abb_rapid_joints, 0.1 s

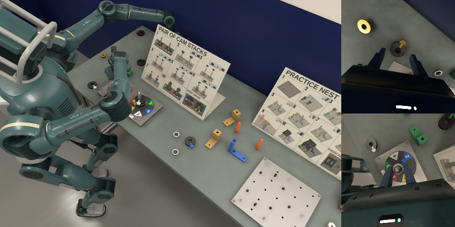R joints 105 -11 -101 88 -62 54 -29, 284 221 109, -22 38 -90, 87 49 -1, 29. L joints 100 50 -119 53 108 -78 60, 554 481 44, 0 0 -100, 88 -48 0, 67. Torso joints 328. Base. Camera 488 -693 1038, 4 59 -81, 100 -7 0
T_ROB_R: MoveAbsJ [104.8,-10.8,-100.5,88.4,-62.0,54.3,-28.6], vmax, fine, tool0;
T_ROB_R: g_MoveTo 28.7;
T_ROB_L: MoveAbsJ [100.0,50.3,-118.7,52.8,107.9,-77.6,60.4], vmax, fine, tool0;
T_ROB_L: g_MoveTo 66.9;
Set_torso [327.8];
Set_base [0.0,0.0,0.0];

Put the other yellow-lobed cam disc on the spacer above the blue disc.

T_ROB_R: MoveAbsJ [103.2,-11.7,-104.3,88.6,-63.0,50.6,-29.1], vmax, fine, tool0;
T_ROB_R: g_MoveTo 17.8;
T_ROB_L: MoveAbsJ [97.4,50.0,-118.4,52.1,108.0,-75.4,60.1], vmax, fine, tool0;
Set_base [0.1,0.0,0.0];
